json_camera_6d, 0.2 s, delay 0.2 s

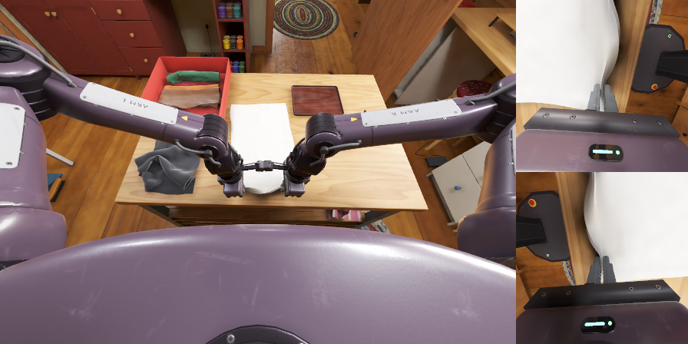R 90 53 632, -15 40 90, 0 -91 41, 4. L -57 55 633, 14 41 90, 1 91 -41, 7. Base. Head 0 63. Camera 602, 0 -46 -89
{"right": {"position": [0.090, 0.053, 0.632], "rotation": [-0.989, -0.061, -0.133, 0.002, -0.914, 0.405], "gripper": 0.004}, "left": {"position": [-0.057, 0.055, 0.633], "rotation": [0.990, -0.063, -0.127, 0.005, 0.912, -0.411], "gripper": 0.007}, "base": [0.000, 0.000, 0.000], "head": [-0.001, 1.100]}

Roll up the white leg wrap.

{"right": {"position": [0.091, 0.054, 0.633], "rotation": [-0.990, -0.062, -0.125, 0.001, -0.900, 0.435], "gripper": 0.004}, "left": {"position": [-0.057, 0.054, 0.633], "rotation": [0.990, -0.066, -0.125, 0.006, 0.901, -0.435], "gripper": 0.004}, "base": [0.000, 0.000, 0.000], "head": [0.000, 1.099]}
